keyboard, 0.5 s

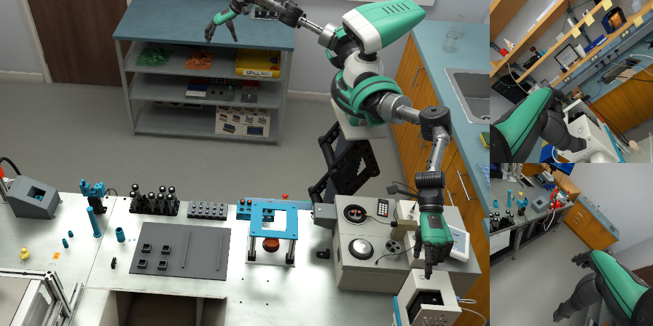R -60 965 1742, 0 100 0, -99 0 -11, 96, tips 15 -12 123, 21 106 124, 4 106 125, -13 107 122, -28 104 102. L 503 992 659, -2 93 -38, 6 38 92, 52, tips 15 -1 125, 15 -92 125, 7 -44 74, -10 -40 66, -21 -39 60. Base. Camera 1468, 3 70 72, 100 -4 0

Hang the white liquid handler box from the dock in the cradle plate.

L> d37 f48 s12 x1
